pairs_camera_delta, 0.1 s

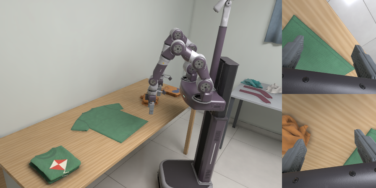R 144 -17 1846, -7 91 40, 4 41 -91, 94. L 69 110 1583, -7 91 40, 4 41 -91, 94. Base. Camera 920, 7 -91 -41

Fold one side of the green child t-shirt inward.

R: position x=-1 y=+1 z=-3 rotation rx=+0.1 ry=+0.0 rz=-0.1 | L: position x=-1 y=+2 z=-2 rotation rx=+0.1 ry=+0.0 rz=-0.1 | base forward=+15 left=+26 turn_left=-2.5
